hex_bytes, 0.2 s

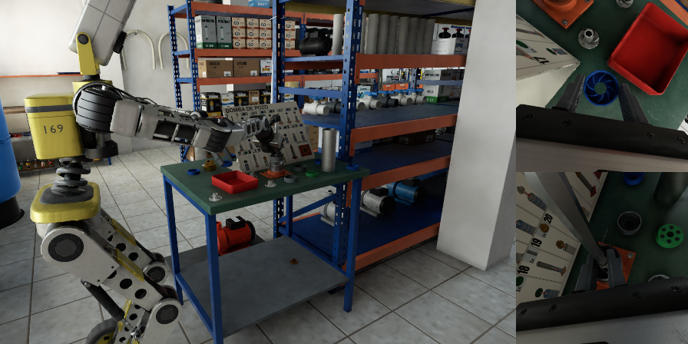R 70 335 1331, 34 69 63, 88 0 -48, 15. L -139 359 1320, 51 81 -29, -50 0 -87, 52. Base. Camera 426, -1 30 95, 100 2 0

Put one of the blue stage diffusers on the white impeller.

8208007E0800800800EAB800800800800800800901800800800
